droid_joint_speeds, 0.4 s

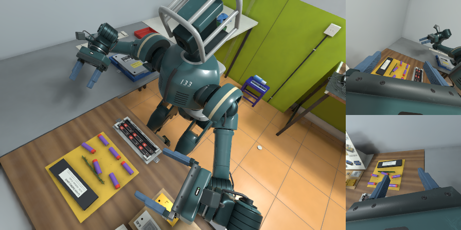R joints 58 61 -19 143 -111 89 49, 410 -206 235, 80 29 -53, 30 -95 -6, 73. L joints 49 35 13 100 -72 96 -24, 453 249 305, 28 -95 -16, -96 -29 2, 110. Torso joints 256. Base. Camera 567 331 715, -52 -34 -78, -70 70 16

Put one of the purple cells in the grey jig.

[0.89, -0.95, -1.39, -0.33, -0.59, 0.87, 1.03, 0.34, 0.00, 0.01, 0.00, -0.02, 0.00, 0.01, -0.01, 0.00, 0.001, 0.000, 0.000, 0.000]
